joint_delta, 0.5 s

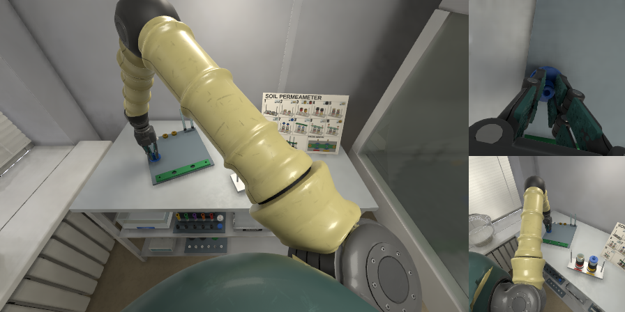R joints 119 -3 4 78 -3 -41 25, 881 -150 54, 0 1 -100, -31 -95 -1, 15. Torso joints 705. Head -39 45. Camera 114 -51 706, 55 -44 -71, -63 -78 0

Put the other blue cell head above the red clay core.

R576522494591496515485485 E501500
